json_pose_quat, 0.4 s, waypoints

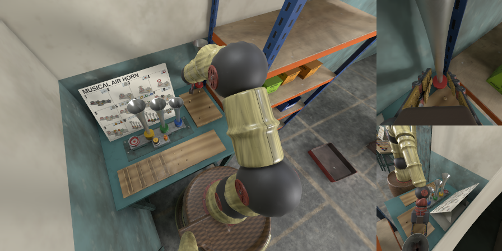R 700 -182 110, 57 -46 -69, -58 -81 5, 43. Camera 39 164 783, 47 -20 -86, -39 -92 0
{"arm": {"position": [0.700, -0.182, 0.110], "rotation": [0.145, 0.877, -0.272, 0.369], "gripper": 0.043}}

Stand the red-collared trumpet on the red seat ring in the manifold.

{"arm": {"position": [0.714, -0.195, 0.105], "rotation": [0.146, 0.875, -0.272, 0.372]}}
